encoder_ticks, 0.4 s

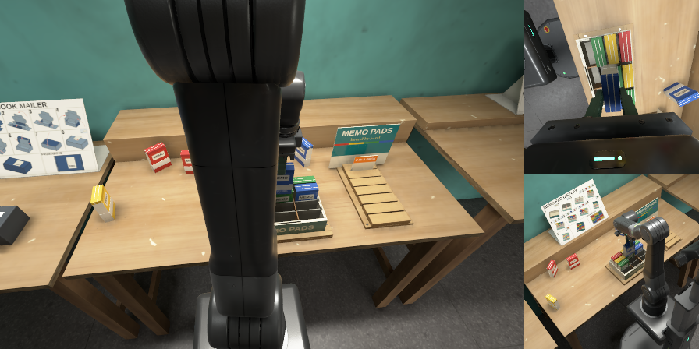R joints 8 13 102 0 62 -94, 411 -116 238, 5 0 -100, 100 -8 5, 30. Torso joints 473. Base. Head -6 44. Camera -88 -10 698, 71 -8 -70, -11 -99 0
2143,2200,3212,2053,2751,979,30,473,0,0,2048,1977,2551

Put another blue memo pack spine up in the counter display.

2172,2175,3242,2054,2744,895,24,473,0,0,2048,1978,2550
